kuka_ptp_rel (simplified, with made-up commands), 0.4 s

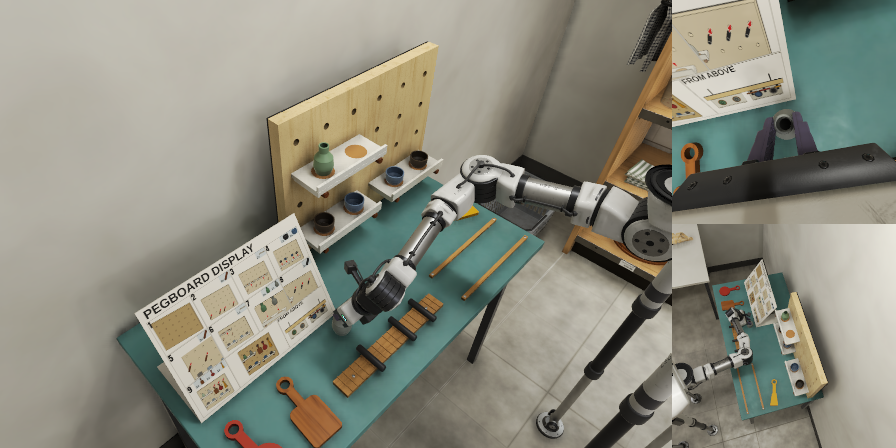R joints 12 84 -104 92 52 -83 -75, 792 269 819, 51 -15 -85, -29 -96 0, 25. Torso joints 663. Base. Camera 481 894 1801, 34 -63 -70, -88 -48 1

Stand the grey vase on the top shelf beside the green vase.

PTP_REL {A1 1.37, A2 2.55, A3 2.83, A4 2.26, A5 2.48, A6 -2.45, A7 -1.38}
GRIP(0.0)
